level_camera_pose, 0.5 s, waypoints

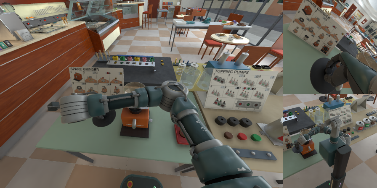R -196 419 263, -1 100 0, 8 0 100, 20, tips 14 27 124, 24 62 126, 6 63 125, -10 41 56, -22 41 52. Base. Head 6 46. Camera 637, 0 72 69, 100 0 0
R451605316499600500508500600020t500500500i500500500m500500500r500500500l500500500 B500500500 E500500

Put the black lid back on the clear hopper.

R461576322500600499510501600006t502518495i498489497m500493497r500502499l501500500
